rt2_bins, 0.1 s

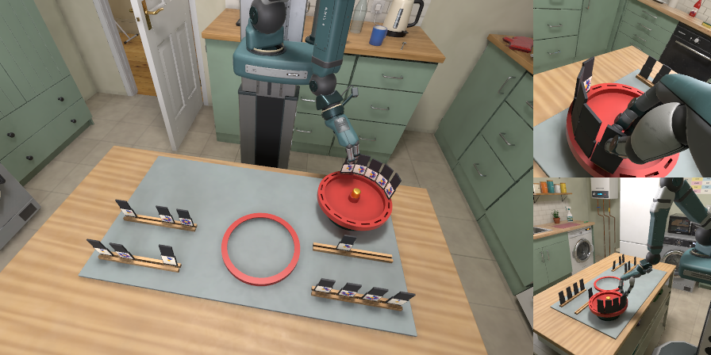R 363 320 958, -7 37 -92, 95 29 5, 0, tips 15 40 125, 21 55 125, 4 54 125. Base. Camera 1002 129 1479, -69 -7 -72, -15 99 5

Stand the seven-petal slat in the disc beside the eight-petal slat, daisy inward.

0 127 132 128 135 132 121 255 128 128 128 128 128 128 128 128 128 128 128 128
